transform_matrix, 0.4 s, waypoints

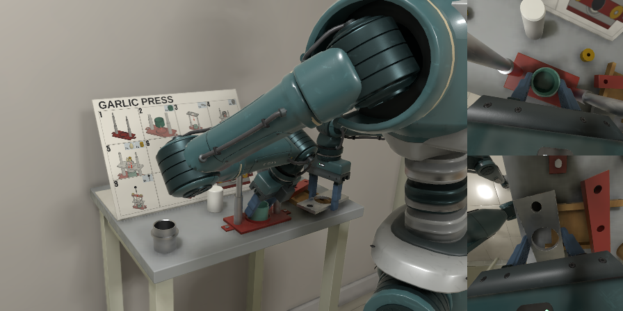R 275 -191 19, 0 0 -100, 99 -17 0, 60. L 360 -16 36, 50 -9 -86, -17 -98 0, 50. Base. Camera -137 752 473, 57 -76 -32, -79 -61 3
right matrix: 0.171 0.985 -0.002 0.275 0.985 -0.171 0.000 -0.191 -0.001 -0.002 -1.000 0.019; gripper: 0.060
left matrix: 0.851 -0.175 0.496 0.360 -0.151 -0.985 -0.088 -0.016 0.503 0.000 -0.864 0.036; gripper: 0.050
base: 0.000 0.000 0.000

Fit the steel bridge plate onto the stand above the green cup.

right matrix: 0.162 0.987 0.000 0.275 0.987 -0.162 -0.008 -0.191 -0.008 0.001 -1.000 0.020; gripper: 0.050
left matrix: 0.849 -0.174 0.498 0.360 -0.151 -0.985 -0.086 -0.015 0.505 -0.003 -0.863 0.035; gripper: 0.062
